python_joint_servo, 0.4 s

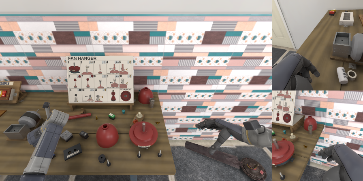R joints 99 82 -93 112 106 -47 15, 418 -282 922, 0 57 -82, 100 0 0, 96, tips 15 -12 123, 21 106 124, 4 106 125, -13 107 122, -28 104 102. L joints 44 38 -42 74 -22 -99 124, 510 502 788, 40 29 -87, 59 -81 0, 21, tips 15 -22 124, 15 -72 125, 6 -44 74, -10 -40 67, -22 -39 60. Torso joints 502. Base. Head 0 36. Camera 120 0 1379, 81 0 -59, 0 -100 0
right.servo_j([1.719, 1.424, -1.620, 1.949, 1.850, -0.818, 0.267])
right.gripper.move(0.096)
right.move_thumb(0.015, -0.012, 0.123)
right.move_index(0.021, 0.106, 0.124)
right.move_middle(0.004, 0.106, 0.125)
right.move_ring(-0.013, 0.107, 0.122)
right.move_little(-0.028, 0.104, 0.102)
left.servo_j([0.770, 0.660, -0.739, 1.300, -0.381, -1.735, 2.172])
left.gripper.move(0.021)
left.move_thumb(0.015, -0.022, 0.124)
left.move_index(0.015, -0.072, 0.125)
left.move_middle(0.006, -0.044, 0.074)
left.move_ring(-0.010, -0.040, 0.067)
left.move_little(-0.022, -0.039, 0.060)
torso.move(0.502)
base.move(0.000, 0.000, 0.000)
head.move(0.002, 0.627)

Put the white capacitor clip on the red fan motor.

right.servo_j([1.721, 1.424, -1.620, 1.950, 1.851, -0.818, 0.267])
left.servo_j([0.677, 0.871, -0.659, 1.026, -0.315, -1.678, 2.175])
left.move_index(0.015, -0.072, 0.126)
left.move_middle(0.007, -0.044, 0.074)
left.move_little(-0.021, -0.039, 0.060)
